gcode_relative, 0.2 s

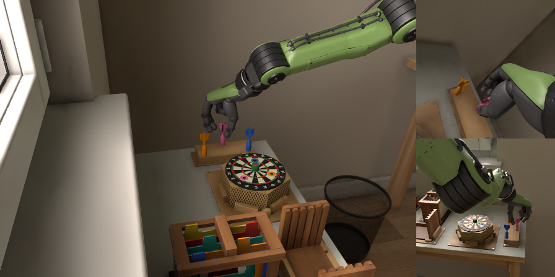R 413 -488 819, 2 -2 -100, 57 -82 2, 30, tips 14 25 124, 24 69 125, 6 69 125, -10 40 66. Base. Camera 686 269 1295, -26 -81 -53, -95 30 2

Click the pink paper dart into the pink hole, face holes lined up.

G91 G1 X-2.4 Y2.0 Z-1.2 A0.0 B0.0 C0.0 S29.7
